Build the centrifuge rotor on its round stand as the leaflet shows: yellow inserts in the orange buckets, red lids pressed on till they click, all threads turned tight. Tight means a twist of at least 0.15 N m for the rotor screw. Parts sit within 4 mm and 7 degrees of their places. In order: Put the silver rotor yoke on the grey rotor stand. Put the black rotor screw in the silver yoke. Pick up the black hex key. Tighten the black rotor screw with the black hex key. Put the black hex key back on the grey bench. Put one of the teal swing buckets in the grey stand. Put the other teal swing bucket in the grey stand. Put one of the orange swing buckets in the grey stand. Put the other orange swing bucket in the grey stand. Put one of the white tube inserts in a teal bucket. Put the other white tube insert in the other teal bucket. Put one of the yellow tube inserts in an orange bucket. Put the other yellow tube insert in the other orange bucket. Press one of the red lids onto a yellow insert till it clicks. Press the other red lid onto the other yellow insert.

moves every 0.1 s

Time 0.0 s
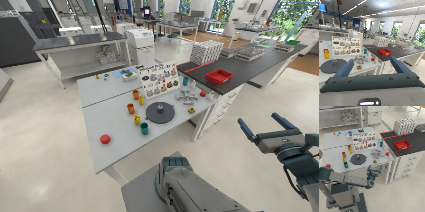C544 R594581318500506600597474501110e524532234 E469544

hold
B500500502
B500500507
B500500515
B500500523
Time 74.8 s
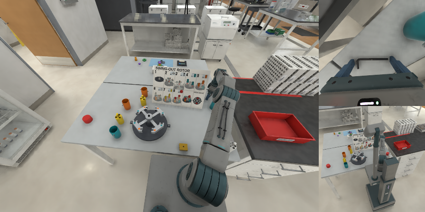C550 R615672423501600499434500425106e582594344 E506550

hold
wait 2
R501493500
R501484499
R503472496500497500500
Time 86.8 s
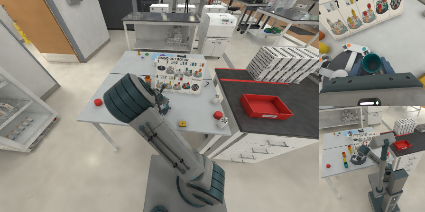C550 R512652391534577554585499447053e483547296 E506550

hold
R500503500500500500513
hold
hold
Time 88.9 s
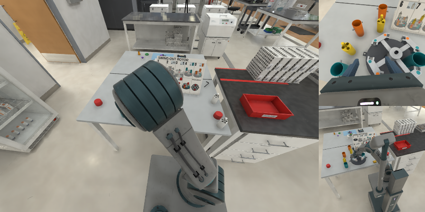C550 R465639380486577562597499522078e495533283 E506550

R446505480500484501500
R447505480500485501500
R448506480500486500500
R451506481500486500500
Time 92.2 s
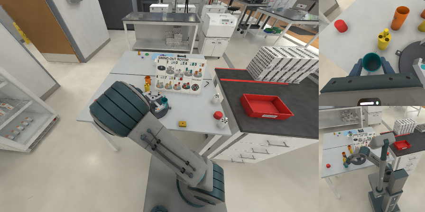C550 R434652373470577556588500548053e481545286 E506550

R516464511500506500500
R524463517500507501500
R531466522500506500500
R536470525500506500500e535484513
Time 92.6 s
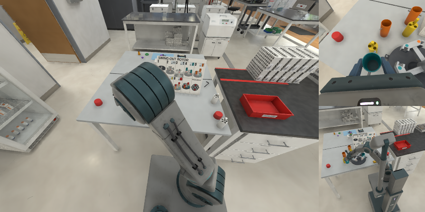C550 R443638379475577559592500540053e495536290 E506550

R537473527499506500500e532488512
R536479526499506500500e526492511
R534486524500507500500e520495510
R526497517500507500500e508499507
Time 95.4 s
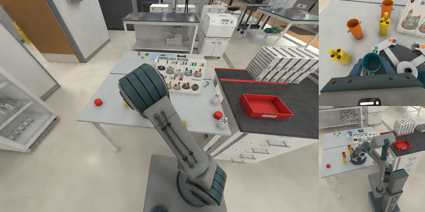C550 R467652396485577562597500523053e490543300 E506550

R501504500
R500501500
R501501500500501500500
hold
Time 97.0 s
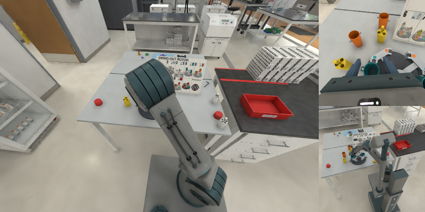C550 R467640403486574566598500521066e495541300 E506550

R506484550503500501500
R506494554
R505499554502501500512
R505500555503501501500e512525538
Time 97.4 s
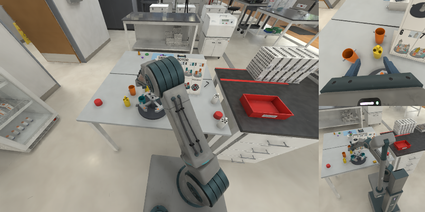C550 R470638426487572568598499520078e503546316 E506550

R504501555503500501500e512529538
R505501555e515532538
R505501554502500501500e515535538
R504501552503500501500e515538535
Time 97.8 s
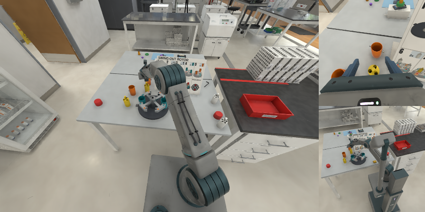C550 R471638449486570570598500520078e510559332 E506550

R504502548503500501500e511541532
R504504538503500501500e506536523
R502504525503500501500e503526515
R499502512
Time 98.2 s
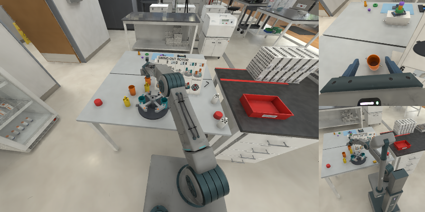C550 R473639463486567573598500519078e513574342 E506550

hold
hold
hold
hold
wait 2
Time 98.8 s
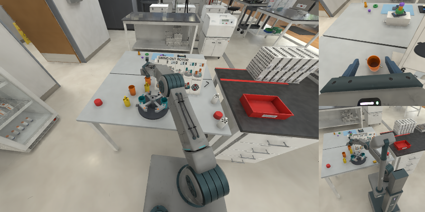C550 R473639464485567573598500520078e513575343 E506550

R499500500
hold
hold
hold
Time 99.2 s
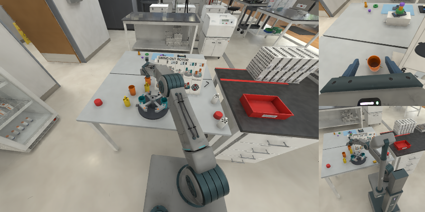C550 R472639464485567573598500520078e513575343 E506550

R501507503
R502514507
R502521510
R501523510
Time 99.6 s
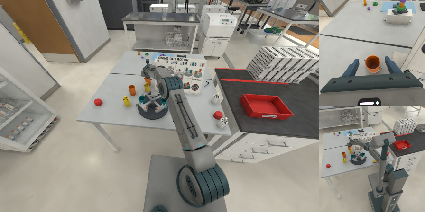C550 R473645467485567573598500519078e513580345 E506550

R500522508
R499517506
R499509503
R500503500
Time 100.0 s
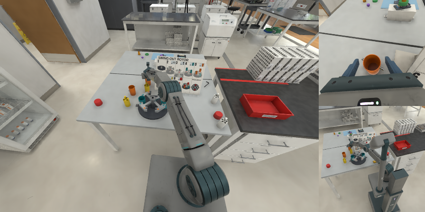C550 R473652469485567573598500519078e513588348 E506550

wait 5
R500499500
hold
hold
hold
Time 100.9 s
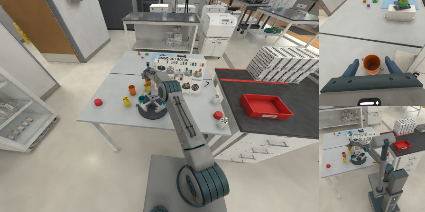C550 R473651469485567573598500519078e513588348 E506550

R501500500500499500460
R501500500500499500460
R501500500500500500460
R500500500500501500490
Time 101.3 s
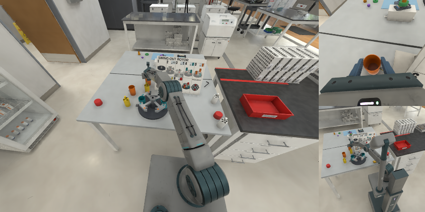C550 R473651469485567573598500520052e513587348 E506550

R500495500500500500490
R500488500500499500490
R501475499
R501463496500498500500
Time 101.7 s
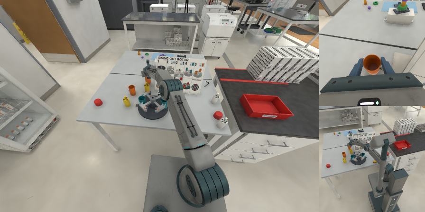C550 R473645468484567573598500521052e514585347 E506550

R503456491500497500500
R507454484500496500500
R509457475500496500500
R513464467500495500500
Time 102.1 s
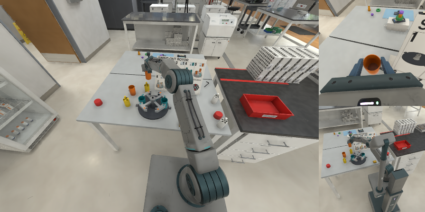C550 R476626460480567572596500527052e520568342 E506550

R515475460499495500500
R518486455499495500500
R518495452499495500500
R519502452500496500500e520465470
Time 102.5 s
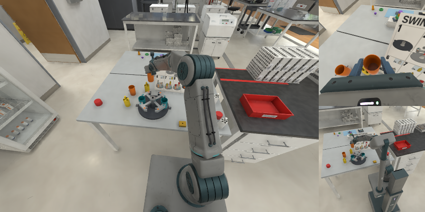C550 R483621441475567570594500533052e529548329 E506550

R518505452500496500500
R518507452499495500500
R517507453499496500500
R517507456499496500500
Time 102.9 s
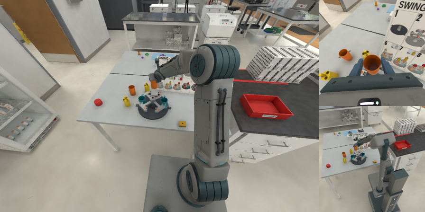C550 R490624421471567568592500539052e535537316 E506550

R513507463499496499500
R510506473500497499500
R506505484500498500500
hold
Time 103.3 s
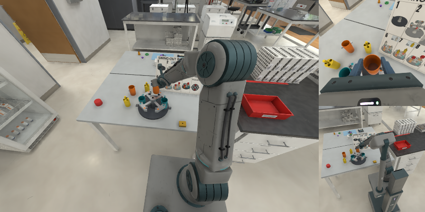C550 R494626411469567567590499543052e537532309 E506550

hold
R500500500
hold
R497501503
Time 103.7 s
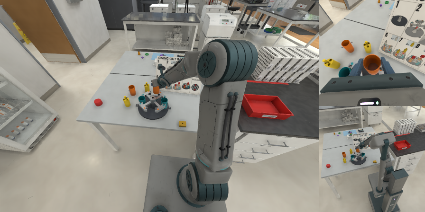C550 R494626411469567567590500543052e537532309 E506550

R491503508500499500500
R488507510500498500500
R492511507
R497516503
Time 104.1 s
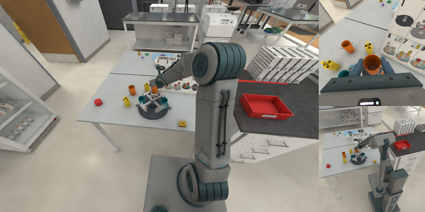C550 R490630414467567566590500544052e535534313 E506550

R499522500501500500500
R500527500
R500529500
R501527500
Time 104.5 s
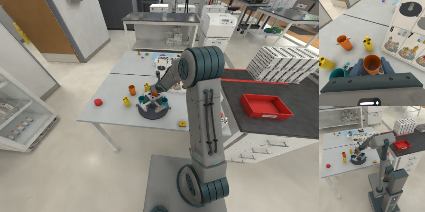C550 R490641415467567567590500544052e527538317 E506550

R501521499
R501515499
R500513499e489507505
R500510500e491506503
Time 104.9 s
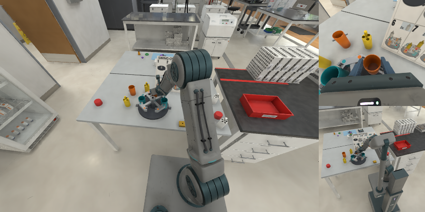C550 R490648414467567567590500544052e522542320 E506550

Re495503502
hold
hold
hold
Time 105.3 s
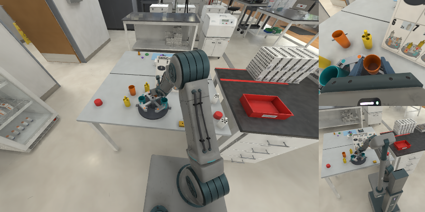C550 R490648415467567567590499544052e521542320 E506550

R500502499499500500513
hold
hold
hold
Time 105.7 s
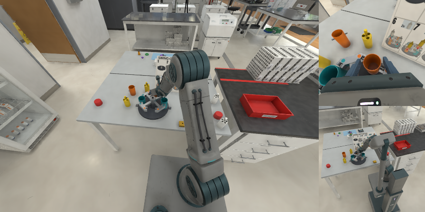C550 R490649414467567567590500544065e521543321 E506550

hold
hold
R498491501499499500500
R493482502498498499500
R480476506497498498500
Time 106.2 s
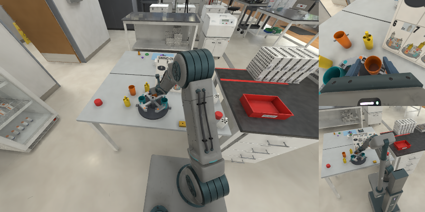C550 R489645415467568565589500545065e524541320 E506550

R464478510497498498500
R451485514497498499500
R447493515497498499500
R445498515497498499500
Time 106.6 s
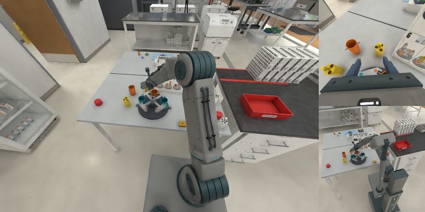C550 R471639420467572561588500548065e525544324 E506550

R444499515497498499512
R446499515497498499500
R451500514497498498500
R462502510
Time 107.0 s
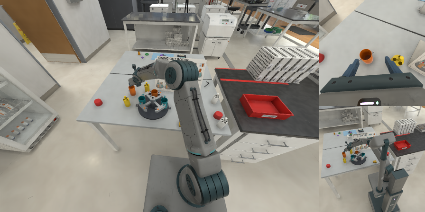C550 R448639427467576556586500551077e518557333 E506550

R474503507499499499500
R487501503499499500500
hold
hold
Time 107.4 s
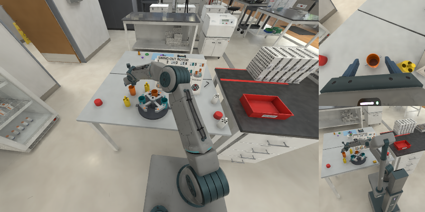C550 R441639429467577555586500552077e515562336 E506550

hold
R499506504
R498513507501499500500
R497521508
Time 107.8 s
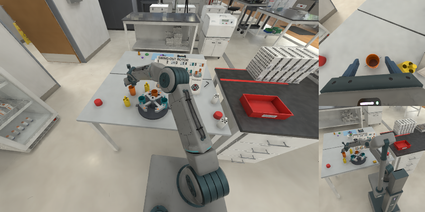C550 R441642430467577555585500552077e514564337 E506550

R496524508500499500500
R496522507500499500500
R497517505
R498509502
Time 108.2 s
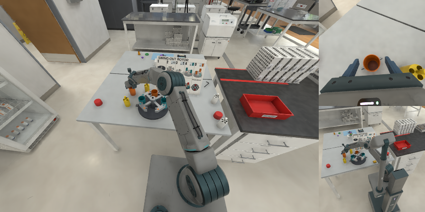C550 R439651433466577555585500553077e512571340 E506550

R499502500
hold
hold
R501500500500500500460
